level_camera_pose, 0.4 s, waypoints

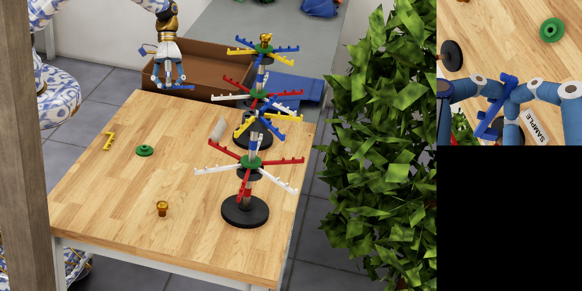R -88 926 1718, 9 83 -55, -3 55 83, 6, tips 0 -15 132, 7 6 130, -5 6 131. Base. Camera 1132, 4 55 84, 100 -7 0
R478732679509583445497555583006t500500500i500500500m500500500 B500500500

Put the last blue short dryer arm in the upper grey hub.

R492714646507558419500581559000t500511493i490492491m510490490
